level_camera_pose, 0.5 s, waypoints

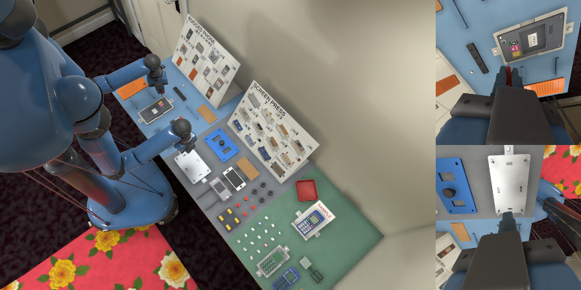R -140 1271 530, 0 100 -1, -68 -1 -73, 0. L -296 1309 883, 0 100 0, -98 0 -18, 14. Base. Camera 1407, 0 92 40, 100 0 0
R465818383500600499432499427000 L426827471500600500402500482014 B500500500

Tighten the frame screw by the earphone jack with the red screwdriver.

L427827471500600499475499403000
